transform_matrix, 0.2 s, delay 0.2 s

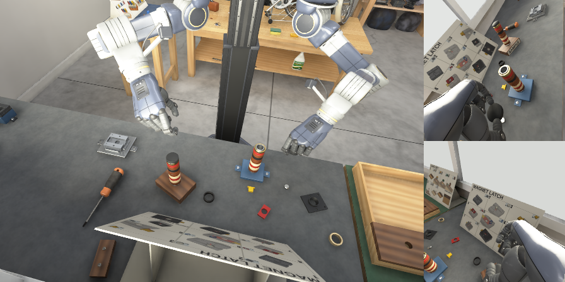R 544 -200 283, -7 51 -86, 99 13 0, 26, tips 16 19 107, 16 75 108, 6 43 74, -10 41 66, -21 39 59. L 485 147 135, -1 0 -100, -58 82 1, 18, tips 17 -24 107, 17 -68 108, 6 -45 63, -10 -43 56, -22 -42 51. Base. Camera 953 -118 703, -65 1 -76, -4 100 5
right matrix: -0.111 0.992 -0.066 0.544 0.851 0.129 0.510 -0.200 0.514 0.001 -0.858 0.283; gripper: 0.026; thumb: 0.016 0.019 0.107; index: 0.016 0.075 0.108; middle: 0.006 0.043 0.074; ring: -0.010 0.041 0.066; little: -0.021 0.039 0.059
left matrix: -0.816 -0.578 -0.006 0.485 -0.578 0.816 0.005 0.147 0.002 0.008 -1.000 0.135; gripper: 0.018; thumb: 0.017 -0.024 0.107; index: 0.017 -0.068 0.108; middle: 0.006 -0.045 0.063; ring: -0.010 -0.043 0.056; little: -0.022 -0.042 0.051
base: 0.000 0.000 0.000

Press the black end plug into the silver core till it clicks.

right matrix: -0.111 0.992 -0.066 0.544 0.850 0.129 0.511 -0.200 0.515 0.001 -0.857 0.283; thumb: 0.017 0.019 0.107
left matrix: -0.815 -0.579 0.003 0.484 -0.579 0.815 -0.003 0.069 -0.001 -0.004 -1.000 0.179; gripper: 0.003; thumb: 0.017 -0.027 0.105; index: 0.018 -0.063 0.106; middle: 0.006 -0.045 0.064; ring: -0.010 -0.043 0.057; little: -0.021 -0.041 0.052
